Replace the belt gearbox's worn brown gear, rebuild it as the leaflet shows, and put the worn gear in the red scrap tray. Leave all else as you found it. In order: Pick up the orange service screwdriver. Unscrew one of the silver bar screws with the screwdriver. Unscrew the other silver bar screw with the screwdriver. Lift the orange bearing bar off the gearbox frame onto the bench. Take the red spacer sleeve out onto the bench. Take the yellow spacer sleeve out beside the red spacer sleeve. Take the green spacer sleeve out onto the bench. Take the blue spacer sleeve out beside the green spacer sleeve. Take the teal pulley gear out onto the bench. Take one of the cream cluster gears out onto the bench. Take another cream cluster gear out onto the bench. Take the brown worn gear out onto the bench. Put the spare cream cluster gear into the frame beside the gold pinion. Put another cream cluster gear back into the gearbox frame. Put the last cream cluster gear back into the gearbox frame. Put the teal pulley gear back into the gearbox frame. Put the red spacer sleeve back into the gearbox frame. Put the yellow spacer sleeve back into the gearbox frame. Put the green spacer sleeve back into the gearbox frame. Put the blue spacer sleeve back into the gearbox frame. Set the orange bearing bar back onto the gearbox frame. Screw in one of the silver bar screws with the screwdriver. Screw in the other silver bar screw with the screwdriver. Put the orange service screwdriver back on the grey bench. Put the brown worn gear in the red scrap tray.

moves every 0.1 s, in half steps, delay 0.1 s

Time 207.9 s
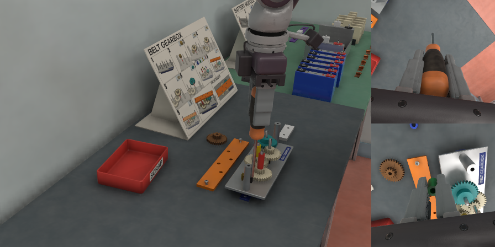C528 R558643532500600501589501455014e594525527 L537594427500600500509500400030e593496432

R519498397
R517502400
R514514422
R511524452
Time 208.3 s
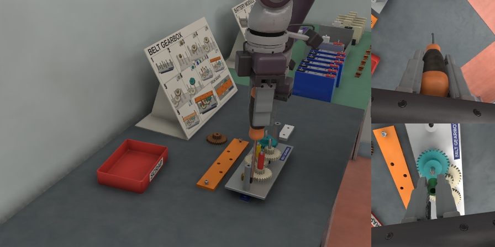C528 R562642510500600501589501455014e596524513 L537594427500600500509500400030e593496432

R507518476497500501500
hold
hold
hold
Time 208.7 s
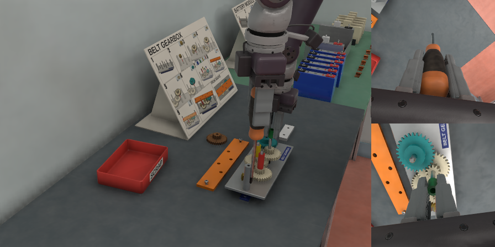C528 R563646503500600500589500455014e595527508 L537594427500600500509500400030e593496432

R503500499
R502504501
R502508501
R503510502
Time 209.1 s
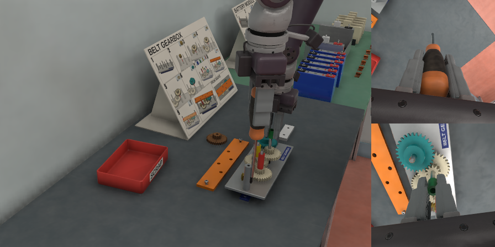C528 R563647503500600500589500455014e594527508 L537594427500600500509500400030e593496432

R503510502
R504508501
R504508501
R503510499
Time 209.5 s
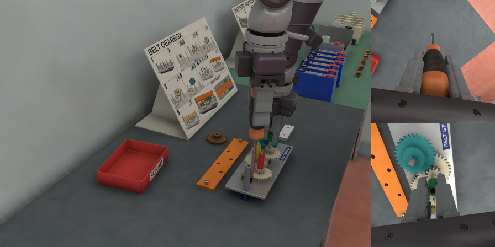C528 R563649504500600500589500455014e593529508 L537594427500600500509500400030e593496432

R502510501
R503510502
R504508501
R503508499
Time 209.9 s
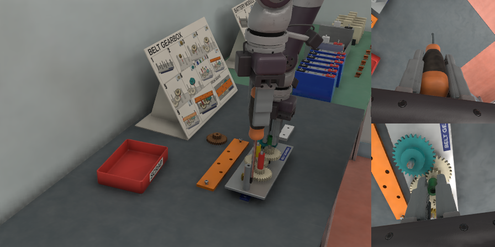C528 R563652504500600500589500455014e592531508 L537594427500600500509500400030e593496432

R502508501
R503510502
R504510501
R503510499
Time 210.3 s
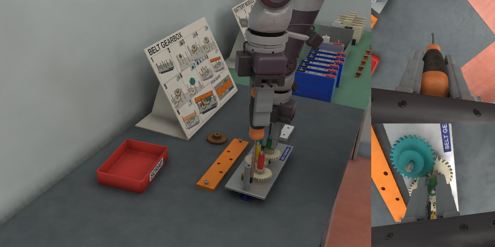C528 R563654504500600500589500455014e591533508 L537594427500600500509500400030e593496432

R503508499
R502498501
hold
hold
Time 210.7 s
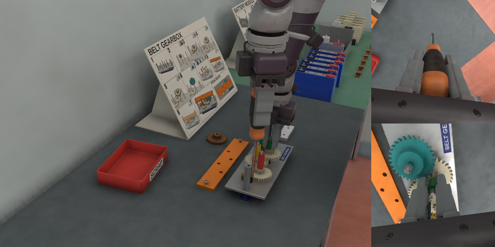C528 R563655504500600500589500455014e591534508 L537594427500600500509500400030e593496432

hold
R504498501
hold
R502498501500500500515
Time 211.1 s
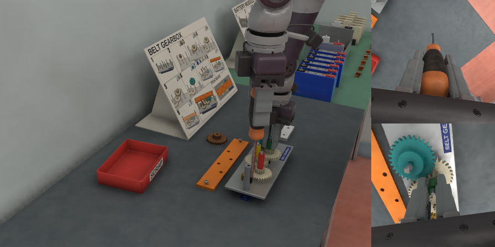C528 R563655504500600500589500455014e591533508 L537594427500600500509500400030e593496432

hold
hold
R504478501
R504446501
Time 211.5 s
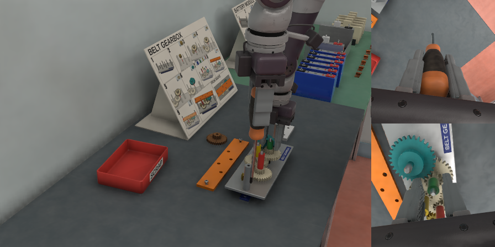C528 R563655504500600500589500455029e591533508 L537594427500600500509500400030e593496432

R504442527
R500460568
R499480598
R498494610
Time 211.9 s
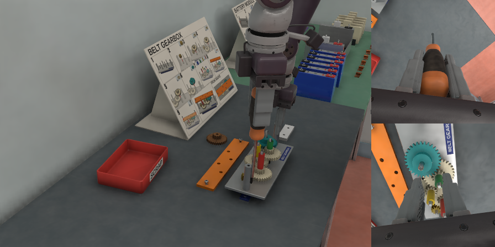C528 R563644510500600500589500455029e595525513 L537594427500600501509501400030e593496432

R497500611
R500500611
R500502611
R499508608
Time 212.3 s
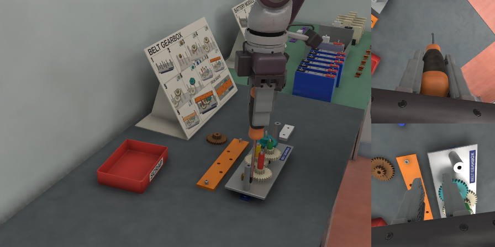C528 R562644534500600499589499455029e595525529 L536594427500600500509500400030e593496432

R499534594
R501568570
R499582540
R502580516
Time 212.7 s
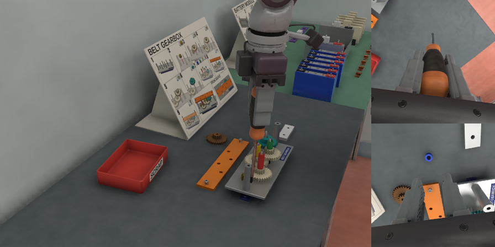C528 R561652554500600499589499455029e593534542 L537594427500600500509500400030e593496432

R503558502
R503524499
hold
hold
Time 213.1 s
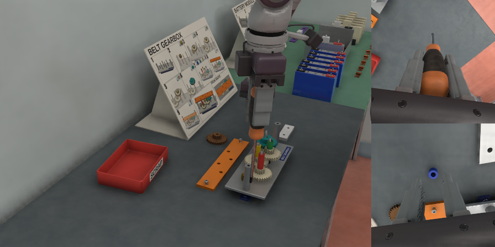C528 R561664555500600499589499455029e590544544 L537594427500600500509500400030e593496432

R503504499
R503522499
R502540501
R502544501
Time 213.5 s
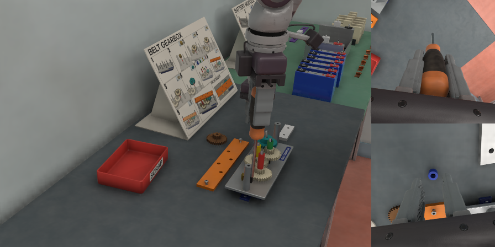C528 R561667555500600500589500455029e589546545 L537594427500600500509500400030e593496432

R503536499502500501500
R504520501
hold
R503498499
